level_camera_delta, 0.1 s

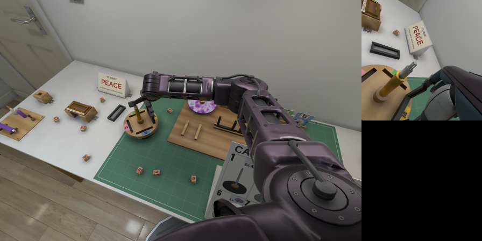R -133 514 444, 2 100 -4, -45 4 89, 51, tips 13 -4 105, 13 81 106, 5 38 52, -9 36 47, -18 35 43. Base. Head -26 54. Camera 1428, 0 81 59, 100 0 0

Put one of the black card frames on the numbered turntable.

R500507499500500500485t501512502i500489502m500500500r500500500l500500500 B500500500 E501500
